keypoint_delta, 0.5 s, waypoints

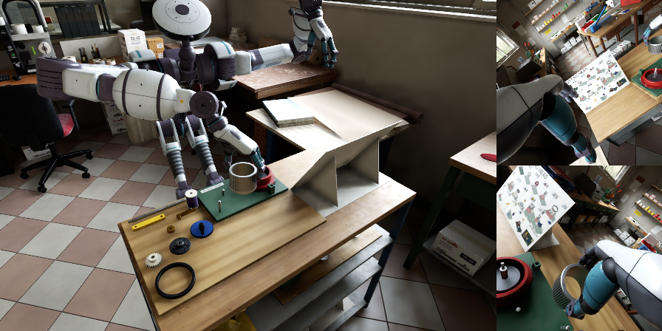R -17 549 777, 0 100 -1, 89 -1 -45, 86, tips 21 3 153, 34 109 155, 9 108 155. L 307 323 1307, 0 100 0, -49 0 87, 119, tips 21 14 152, 30 -130 154, 6 -130 154. Base. Camera 746, 0 56 83, 100 0 0

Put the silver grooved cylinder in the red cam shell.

R549472645512500495486500509t503529499i499486500m500487498 L499500501501500501501499501 B500500500
